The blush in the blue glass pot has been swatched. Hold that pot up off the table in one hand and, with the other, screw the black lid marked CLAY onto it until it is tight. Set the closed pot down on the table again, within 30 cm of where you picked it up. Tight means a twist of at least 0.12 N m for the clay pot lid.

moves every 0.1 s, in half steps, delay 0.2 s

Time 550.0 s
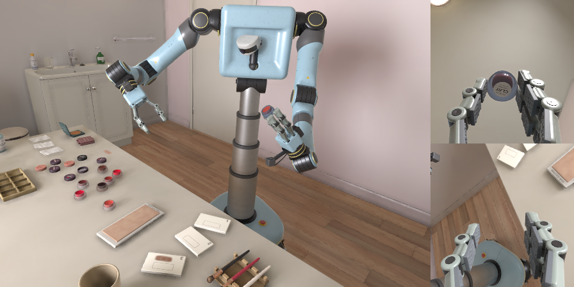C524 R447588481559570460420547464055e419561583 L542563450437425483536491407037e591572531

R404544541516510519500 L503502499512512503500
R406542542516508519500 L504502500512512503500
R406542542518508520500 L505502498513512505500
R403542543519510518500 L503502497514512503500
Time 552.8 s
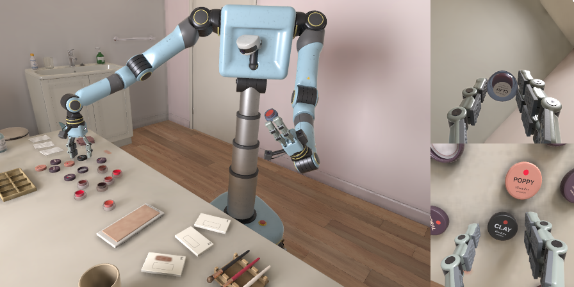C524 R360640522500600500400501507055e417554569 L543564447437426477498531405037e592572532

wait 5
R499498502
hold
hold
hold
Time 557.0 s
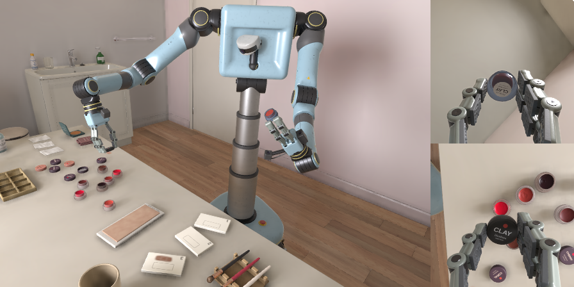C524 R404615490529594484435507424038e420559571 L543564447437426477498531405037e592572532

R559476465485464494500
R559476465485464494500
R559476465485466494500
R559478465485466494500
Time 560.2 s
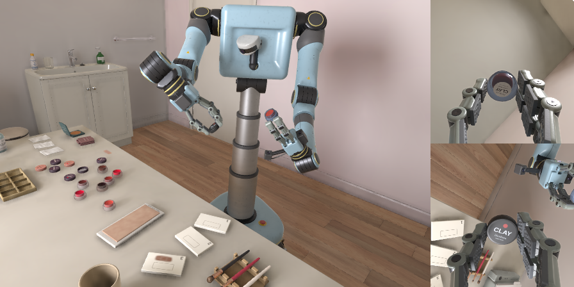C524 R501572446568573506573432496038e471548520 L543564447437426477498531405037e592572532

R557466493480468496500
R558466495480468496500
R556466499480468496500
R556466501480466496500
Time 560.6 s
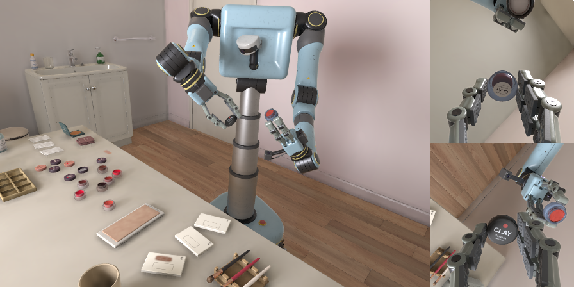C524 R513566444568572512569431523038e478540516 L543564447437426477498531405037e592572532

R555466503480466496500
R554466504480466496500
R553468508483468495500
R550472509484470496500
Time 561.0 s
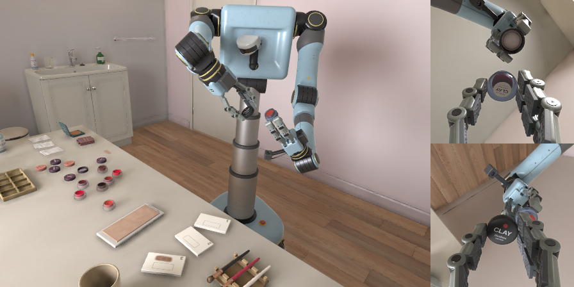C524 R524559444566573518559435548038e485532512 L543564447437426477498531405037e592572532

R538482509488478497500
R523492507492486499500
hold
hold
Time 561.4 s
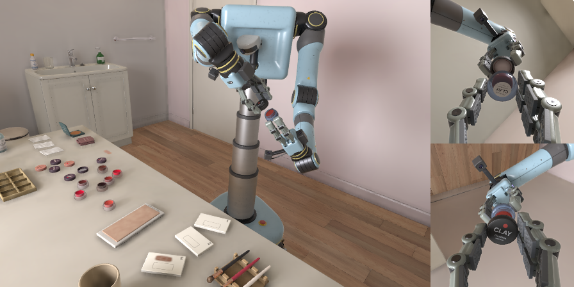C524 R533555445563574523547439564038e491525511 L543564447437426477498531405037e592572532

R499500502
hold
hold
R508506501
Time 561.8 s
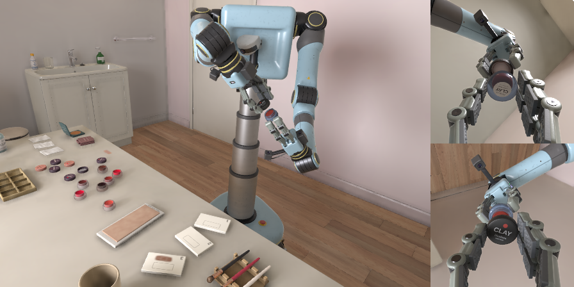C524 R534555446563574524546440566038e492525511 L543564447437426477498531405037e592572532

R514516501501498498500
R517520505
R515518506500500500500
R513514505
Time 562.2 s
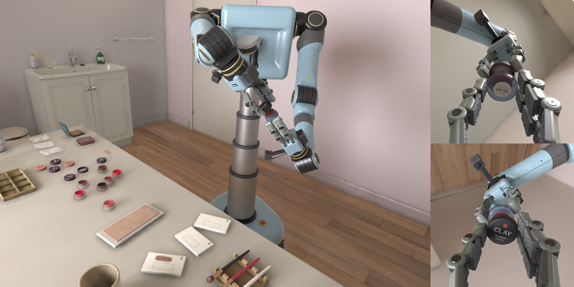C524 R536557446564573525545439566038e493525511 L543564447437426477498531405037e592572532

R511510504
R507506505506506502500
R503502503511514504500
R500502504515518506500
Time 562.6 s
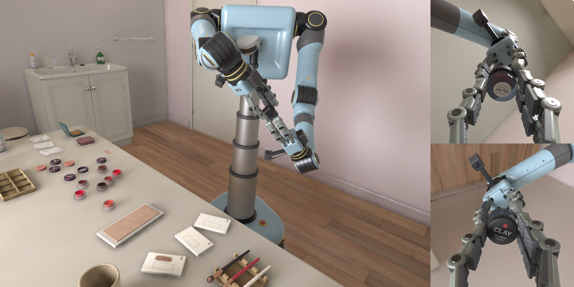C524 R538560447563573524545439566038e494528511 L543564447437426477498531405037e592572532

R501502503517518507500
R501502503517516507500
R502502501515516506500 L500496500499500502500
R502502501515518506500
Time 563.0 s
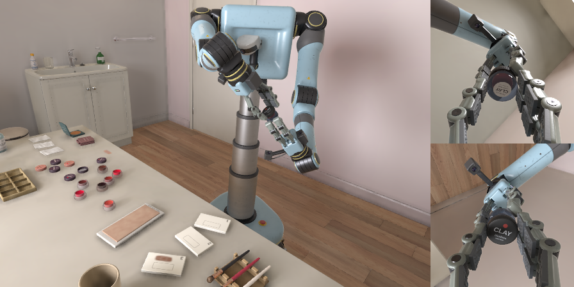C524 R538560447563574524554436555038e495529512 L543565447436426477498531405037e592572532

R502500501515518506500
R501500503515518506500
R502500505515518506500
R502502505517518505500
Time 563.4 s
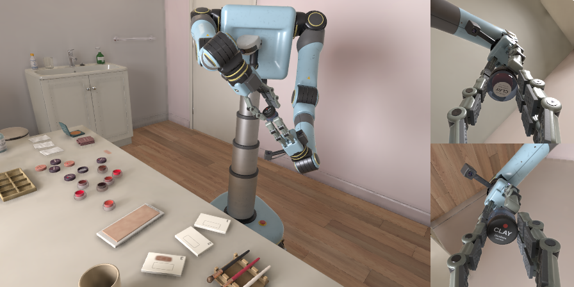C524 R539560446563574524564433539038e495528512 L544565447437426477498531405037e592572531

R502504505517516505500
R503506503517516505500
R505508504515516506500
R504506506509510504500
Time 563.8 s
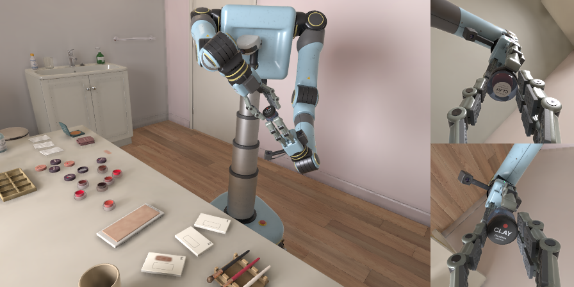C524 R539560447564574524569432525038e495529512 L544565447437426478498531405037e592572531

hold
hold
hold
R497498503
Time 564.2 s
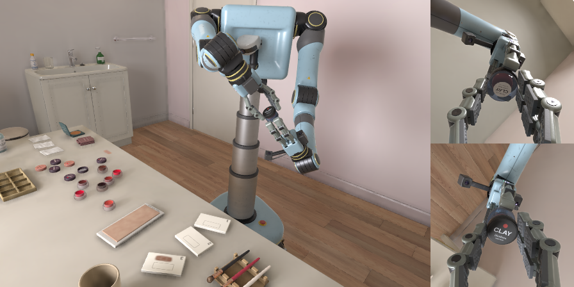C524 R539560447563574523573433515038e495529512 L544565448437426478497531405037e592572531

R491490501
R492490499
hold
hold
hold
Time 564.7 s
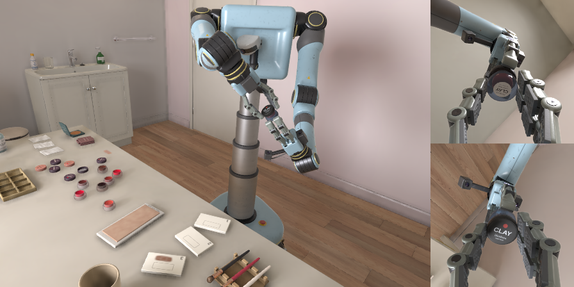C524 R538559446563574524572433515038e494528512 L543564447437426477498531405037e592572531

hold
R502500501
R504502501
R504502501
R503504503
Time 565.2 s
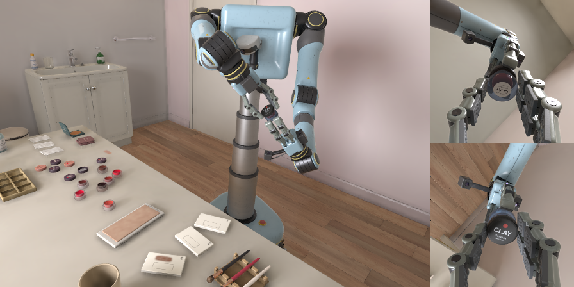C524 R538559446563574524572433515038e494528511 L543564447437426477498531405037e592572531

R503504503
R505504504
R506504502
R506504502
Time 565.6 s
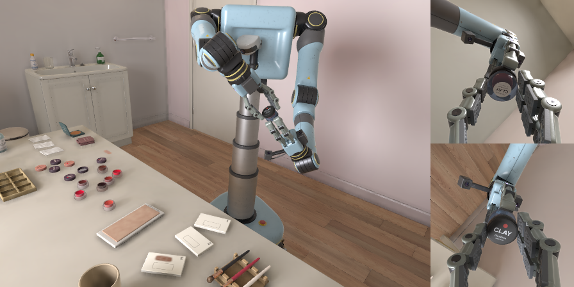C524 R538560447563574524572433515038e495529512 L544565447437426477498531405037e592572531

hold
R503502503
hold
hold
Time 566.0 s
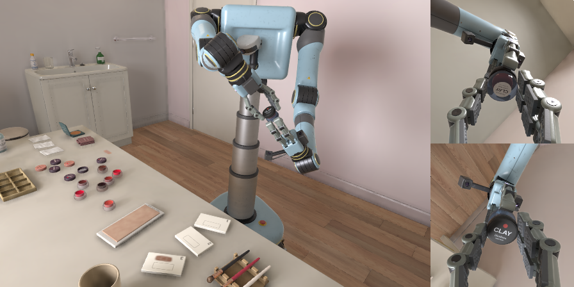C524 R539560447563574524573433515038e495528512 L544565447437426477498531405037e592572531

R501500503499498497500
R499498502497494497500
R499498502493490497500
R500500500489488496500
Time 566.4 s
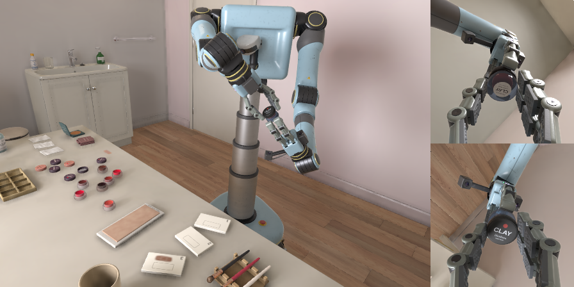C524 R539560447563573524572433516038e495529512 L544565447437426477498531405037e592572531

R500500500487486495500
R499500502487486495500
R499498502487486495500
R501500503489486496500
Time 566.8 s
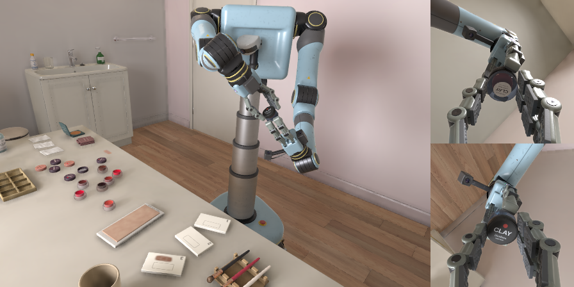C524 R539560447564573524569432526038e495528512 L543564447437426477498531405037e592572531

R504502501493490497500
R504502501494494498500
hold
R501500503
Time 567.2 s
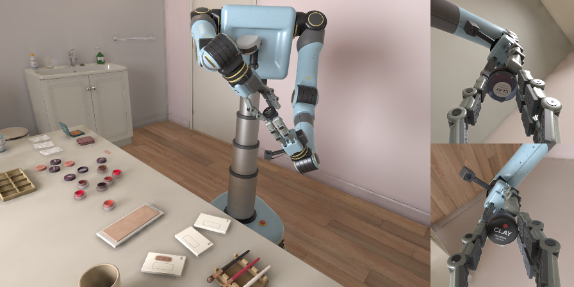C524 R539561447563574524564433538038e495528512 L543564447437426477498531405037e592572531

hold
hold
R501500503519522507500 L500498500481478494500
R501498503539544516500 L500498500460452486500
R501498503556562522500 L500496500444432480500
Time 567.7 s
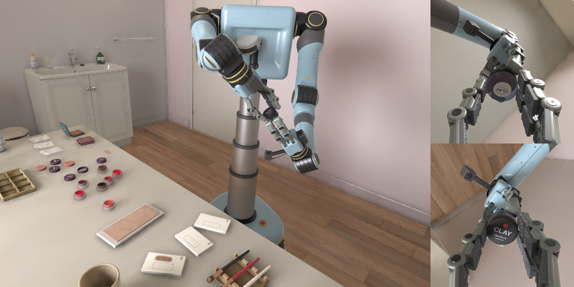C524 R539561447563574524564433538038e495529512 L544565447437426477499530405037e592572531

R501498503563572525500 L500498500436424477500
R499500502567578527500 L498498499431418474500
R500500500567578527500 L498500499431418474500
R500500500567578527500 L500498500431418474500
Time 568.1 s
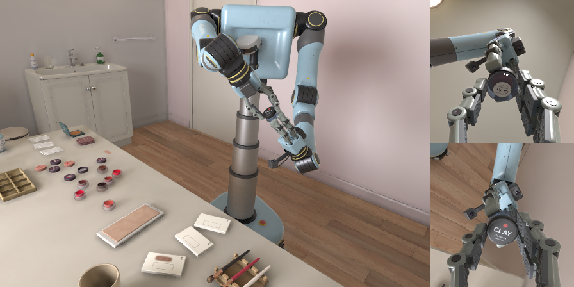C524 R539561447563573524577441478038e495529512 L544564447437426477546488412037e592572531

R502500501569578527500 L500498500430418476500
R501500503569578527500 L502498501428416475500
R501500503568578529500 L500498500428416475500
R501500503569578527500 L501498503429418474500
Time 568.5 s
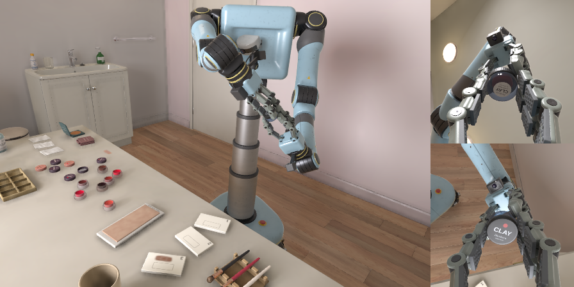C524 R540561447564573524555479419038e495529512 L544564447437426477577445468037e592572531

R501498503569578527500 L501496503431418474500
R499498502569578526500 L501496503429418474500
R499500502569576527500 L501498503428418475500
R499500502569576526500 L501498503428420475500
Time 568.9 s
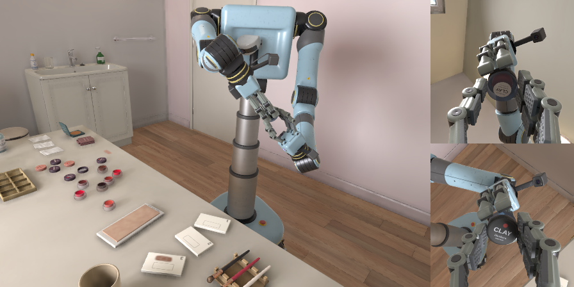C524 R540561447563574523502529404038e495530512 L544564447437426476561434543037e592573532

R500498504568574525500 L501498503429422478500
R500498506558562521500 L500496504439436480500
R500498506544544513500 L500496504456454487500
R500498504526522506500 L500498504474476494500
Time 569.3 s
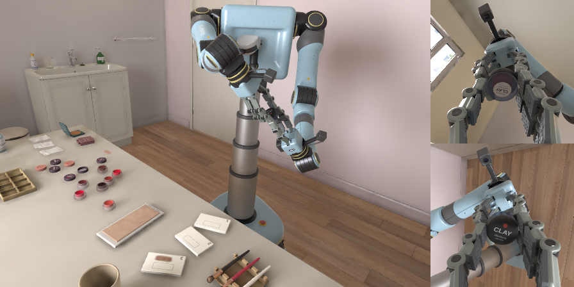C524 R540561446563575522448561440038e496530512 L544564446437426476511460591037e592573533

R500498504513508501500
L501496503
hold
hold
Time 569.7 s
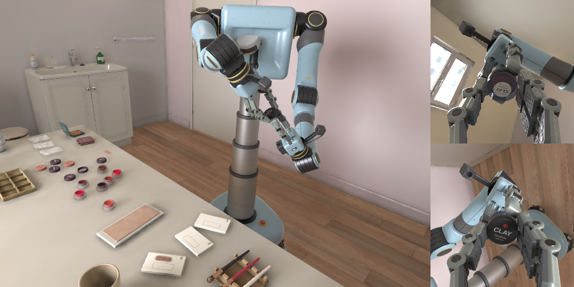C524 R540561447563574523438566457038e496529512 L544564447437426476496473596037e592572532

L501498503496496500532
R499498502
R499498502
hold
